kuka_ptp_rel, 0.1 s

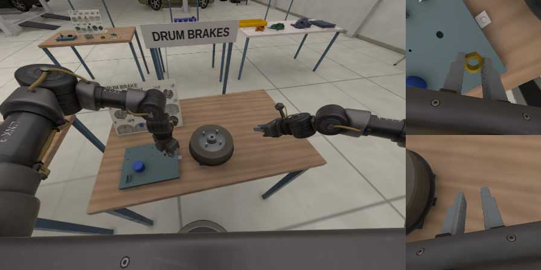R joints 85 61 -106 115 -28 -23 -81, 577 -289 136, 60 36 -72, 51 -86 0, 22. L joints 93 20 -111 108 -70 -3 -41, 472 149 80, 0 0 -100, -61 -80 0, 23. Torso joints 821. Base. Head -1 51. Camera 126 -2 643, 63 -1 -78, -2 -100 0

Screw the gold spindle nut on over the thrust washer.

R: PTP_REL {A1 -0.76, A2 -0.11, A3 -0.18, A4 -0.40, A5 0.91, A6 -0.14, A7 -0.71}
L: PTP_REL {A1 0.64, A2 -1.73, A3 -0.50, A4 -1.29, A5 0.55, A6 0.91, A7 11.35}
L: GRIP(0.1)
SET_torso({t1 5.4})
